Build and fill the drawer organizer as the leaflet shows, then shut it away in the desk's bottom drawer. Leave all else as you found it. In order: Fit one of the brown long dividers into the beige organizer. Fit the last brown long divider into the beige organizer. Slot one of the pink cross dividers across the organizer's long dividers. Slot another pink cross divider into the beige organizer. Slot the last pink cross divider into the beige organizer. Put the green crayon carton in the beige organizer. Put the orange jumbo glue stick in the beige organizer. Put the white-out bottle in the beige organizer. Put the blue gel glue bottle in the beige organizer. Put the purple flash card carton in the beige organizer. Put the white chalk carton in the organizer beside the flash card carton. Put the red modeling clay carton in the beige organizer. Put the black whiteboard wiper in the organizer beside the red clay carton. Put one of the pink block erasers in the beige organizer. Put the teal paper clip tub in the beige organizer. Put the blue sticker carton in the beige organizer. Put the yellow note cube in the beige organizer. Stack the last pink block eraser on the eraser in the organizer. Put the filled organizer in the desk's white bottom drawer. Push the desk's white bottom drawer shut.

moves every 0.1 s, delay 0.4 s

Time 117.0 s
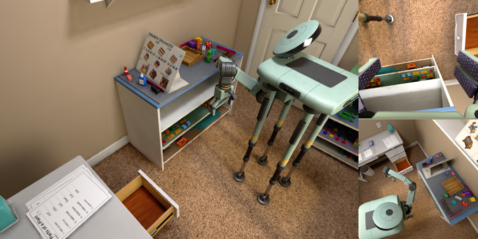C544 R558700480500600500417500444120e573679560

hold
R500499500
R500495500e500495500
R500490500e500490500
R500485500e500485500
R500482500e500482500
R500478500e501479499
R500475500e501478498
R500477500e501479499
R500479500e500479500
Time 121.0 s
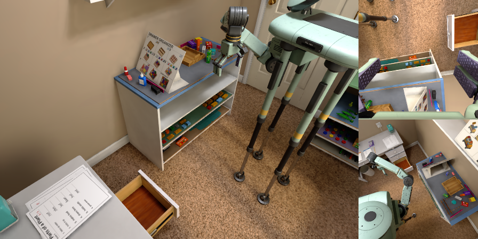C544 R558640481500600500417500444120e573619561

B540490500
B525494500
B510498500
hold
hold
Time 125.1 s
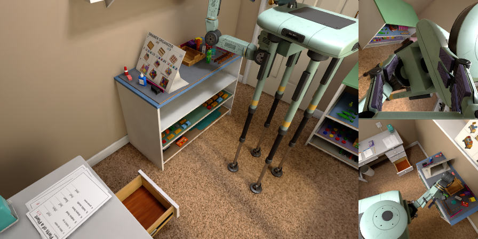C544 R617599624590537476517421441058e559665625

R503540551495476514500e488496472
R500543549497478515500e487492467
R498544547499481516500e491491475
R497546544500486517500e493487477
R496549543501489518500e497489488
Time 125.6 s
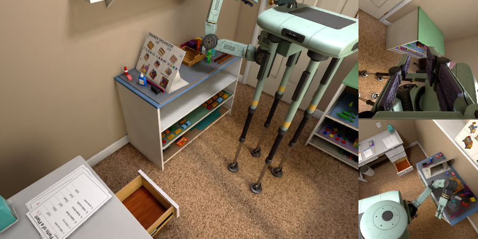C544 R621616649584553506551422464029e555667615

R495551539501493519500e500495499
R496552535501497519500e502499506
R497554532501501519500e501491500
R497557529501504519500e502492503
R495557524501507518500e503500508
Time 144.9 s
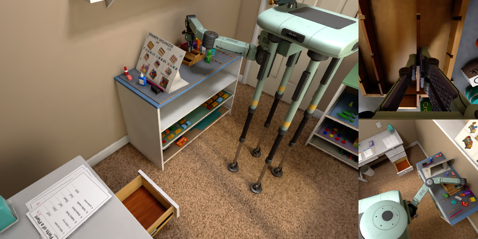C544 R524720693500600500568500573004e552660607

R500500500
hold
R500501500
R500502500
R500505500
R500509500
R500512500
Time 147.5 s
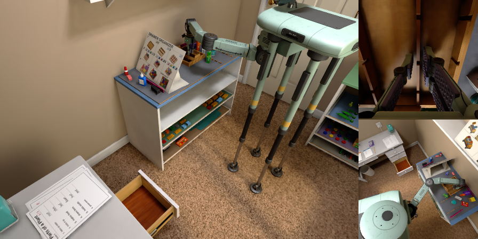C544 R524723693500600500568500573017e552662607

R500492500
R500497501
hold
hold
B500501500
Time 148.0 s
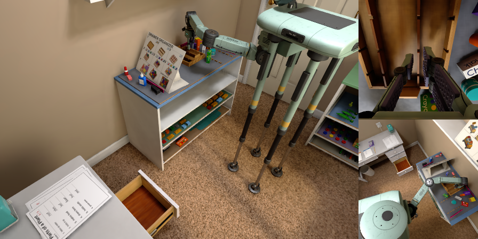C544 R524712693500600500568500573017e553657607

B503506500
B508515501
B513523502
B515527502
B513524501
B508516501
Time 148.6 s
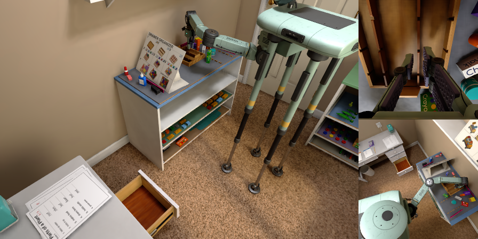C544 R522712693499600500568500573017e549657607

hold
hold
hold
hold
hold
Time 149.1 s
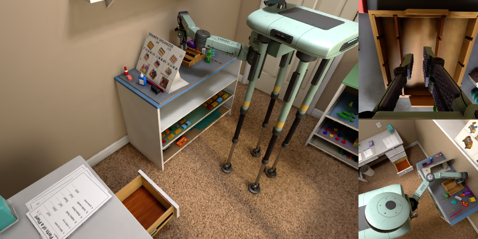C544 R509712691500600500568500574017e538657605

hold
hold
R501488499500500500512
R502475496
R508460486
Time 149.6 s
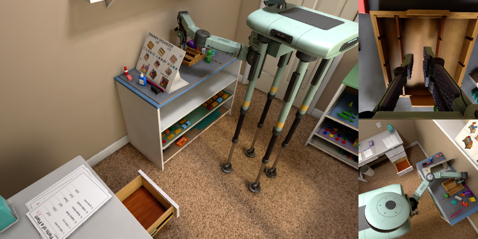C544 R509712691500600500568500574017e538657605

R514453476
R516448470
R517447468500501499500
R516450466
R512453463
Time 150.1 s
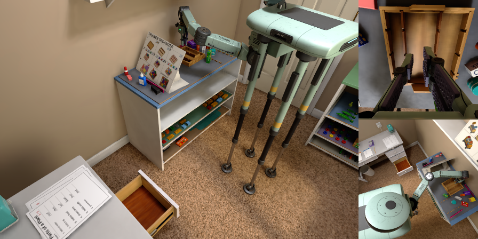C544 R512697685499600501568500574017e538649599

R505460461
R498465458499501499500
R490473455
R483481453
R475487448
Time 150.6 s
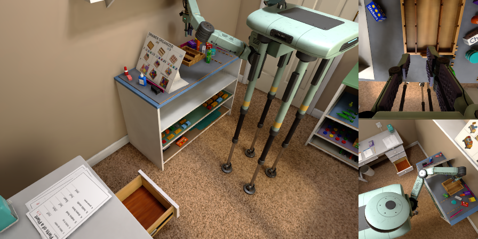C544 R519671667499600501568500573029e540636581

R470492447
R467496447
R466497447
R465497445
R466497445499501500500
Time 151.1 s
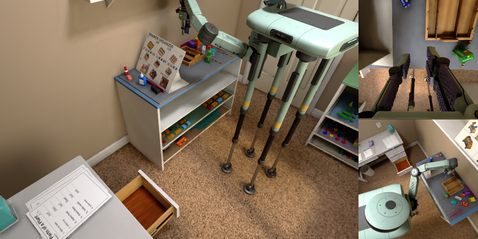C544 R507661638500600501569499572029e543633563

R466498446
R465500448
R465506454
R466513460
R466521467
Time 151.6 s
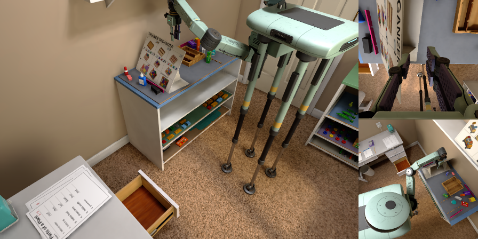C544 R490660611501600501570499572029e546635550

R466528473
R466537482500501501500
R467544489
R467550496
R467554499
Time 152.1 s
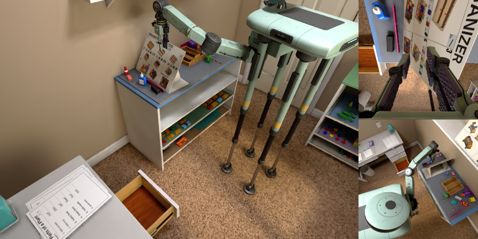C544 R472668591501600500570499572029e544640548

R469553501499501501500
R472548501
R480534502
R487522502
R494510502
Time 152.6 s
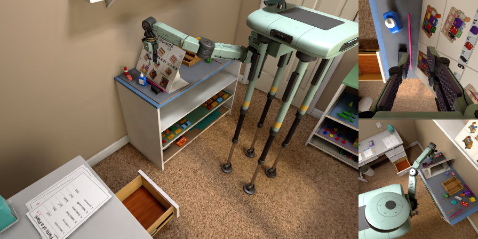C544 R454694587502600500571499571029e537653558

R498503501
hold
R499499501500500501500
hold
R500500500
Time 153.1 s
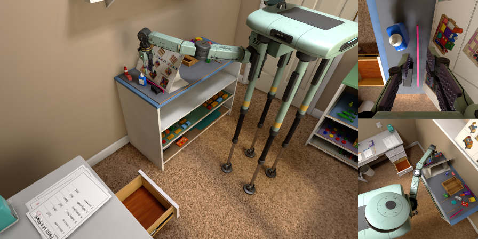C544 R449705587501600500571499570029e535658565

hold
hold
R502505498
R505512495
R509521491
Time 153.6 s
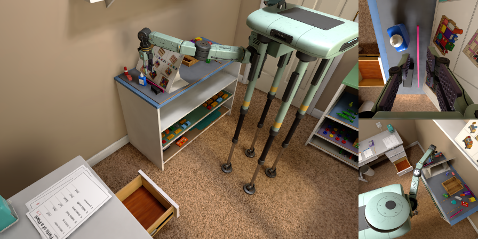C544 R448705587500600500571500570029e535658565

R512528488500499500500
R513532487
R513532488
R510529491
R506524495
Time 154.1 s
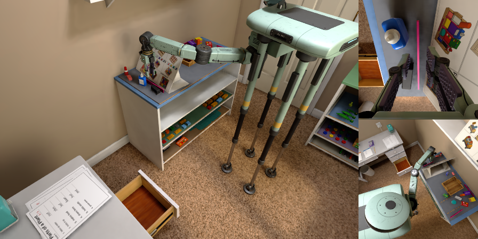C544 R452713584500600500571500571029e537662554

R502516498
R500511499500499500500
hold
hold
hold
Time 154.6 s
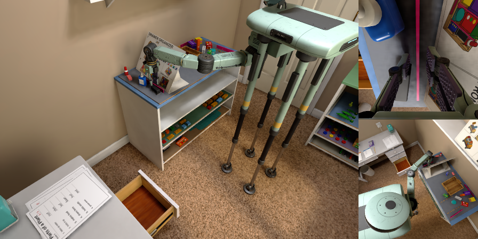C544 R456727580500600500570500571029e540669544

R500500500500500500471
hold
hold
hold
hold
hold
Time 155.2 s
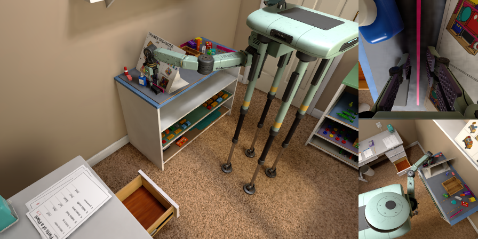C544 R456728580500600500570500572019e539669544

hold
hold
hold
hold
hold
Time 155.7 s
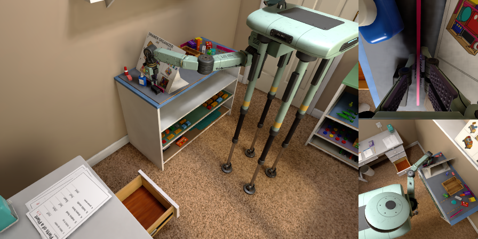C544 R456728580500600500570500572004e539669544

hold
R500493500
R500485500
R500473500
R501463501
R505456503
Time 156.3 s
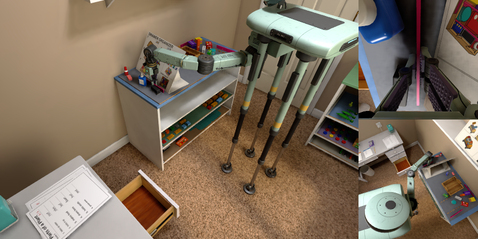C544 R456727580500600500570500572004e539669544

R510454505e501482500
R517452508500501499500e506480495
R523450512
R530448516500502499500e512468491
R536448519e514464491
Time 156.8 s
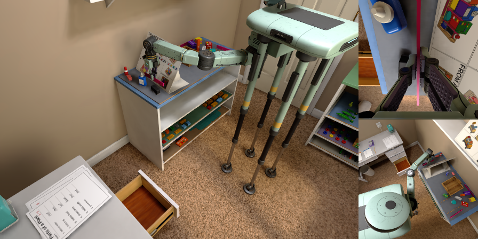C544 R457710580499600500570501572004e540660544

R539449519500501499500
R539449520501501499500
R539448521501502499500
R540450521e509478502
R542459522e504488502
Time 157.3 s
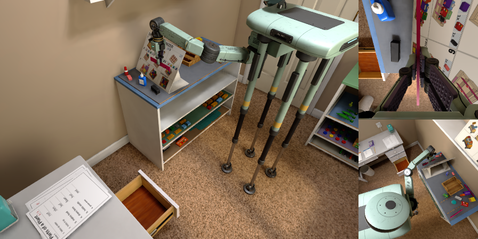C544 R472683588499600499571501570004e546644540

R545471523500499499500e503495499
R546493524500497499500e505498493
R547515524500496499500e505503488
R539537520e502513486
R531552516
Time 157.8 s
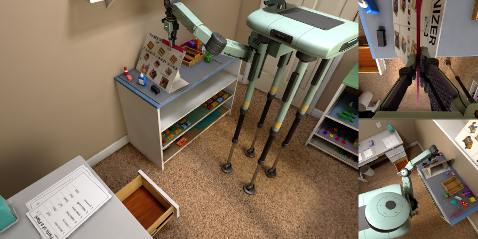C544 R494658599499600500573501569004e551634539

R526560514
R525561513
R524559513
R521553511
R513532506
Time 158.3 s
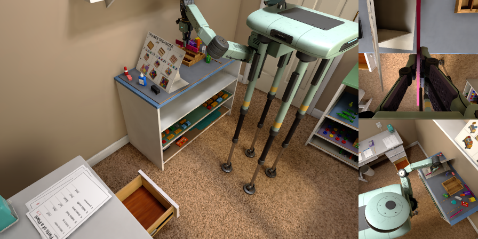C544 R515673610499600499570501571004e552642531

R505511502
hold
hold
B501499500
R500500500 B506496496
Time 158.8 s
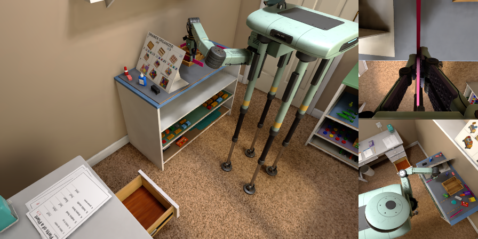C544 R525698615500600500570500571004e551651529

B517489489
B529481482
B539474476
B546469472
B550466469
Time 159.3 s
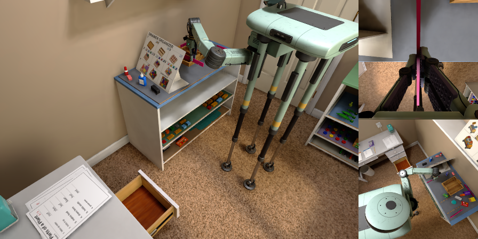C544 R526697620500600501571500570004e551651534

B552466468
B549467469
B542472473
B534477479
B524485485
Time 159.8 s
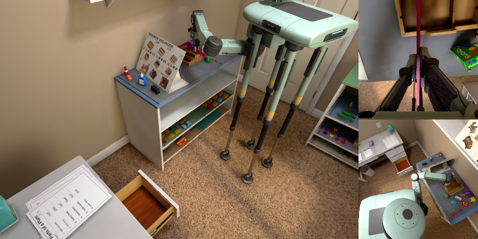C544 R537698667500600500579500562004e551651574

B512492493
hold
hold
hold
hold
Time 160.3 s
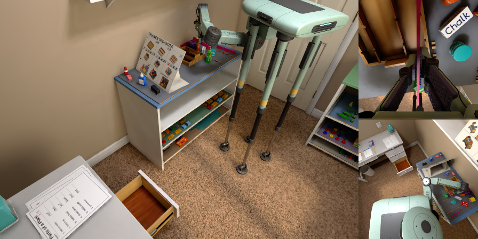C544 R545698690500600500582501557004e554650601

hold
hold
R498495499500504500500
R496492497500510500500
R493500493500520500500
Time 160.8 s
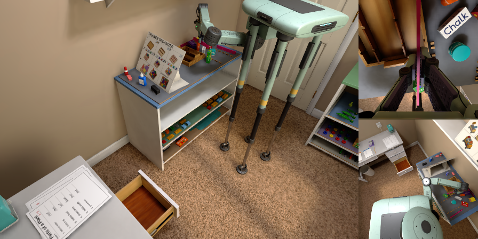C544 R545698689500600500582500557004e555651600

R490513490500529500500e503507489
R488519489501533500500e505505487
R487518489501534500500e504509487
R487518488501535500500e502517489
R488518489500534500500e501520490
